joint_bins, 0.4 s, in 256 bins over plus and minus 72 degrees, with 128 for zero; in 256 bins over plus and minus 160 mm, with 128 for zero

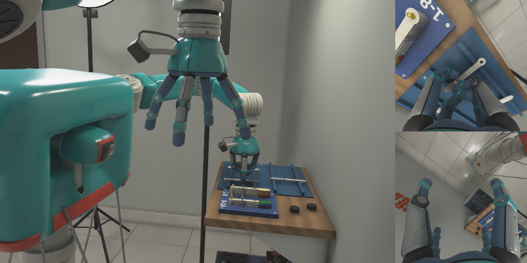R joints 117 56 -74 100 121 -99 -17, 405 -141 257, 0 0 -100, 0 100 0, 126, tips 0 -73 123, 72 0 123, 0 72 123, -72 0 123. L joints 73 81 -71 119 -88 81 -115, 409 334 21, 1 1 -100, -98 -19 -1, 0, tips 0 -12 106, 15 0 123, 0 16 78, -15 0 123. Torso joints 341. Base. Camera 546 -604 355, -28 94 -21, 96 29 3

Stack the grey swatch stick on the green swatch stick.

128 128 128 128 128 128 128 255 128 128 128 128 128 128 128 128 128 128 128 128 127 128 128 128 127 127 128 0 128 128 128 128 128 128 128 128 128 128 128 128 128 128 128 128
